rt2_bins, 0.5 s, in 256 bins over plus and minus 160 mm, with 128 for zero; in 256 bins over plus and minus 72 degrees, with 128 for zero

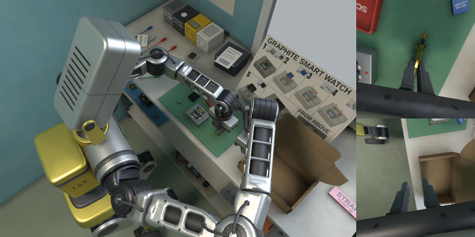R 418 -258 244, 0 0 -100, 97 25 0, 26. L 468 -78 24, 0 0 -100, 16 -99 0, 8. Base. Camera 90 -458 1017, 22 45 -86, 85 -52 -5

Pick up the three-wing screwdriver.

0 128 128 128 128 128 128 195 122 134 169 125 117 118 255 128 128 128
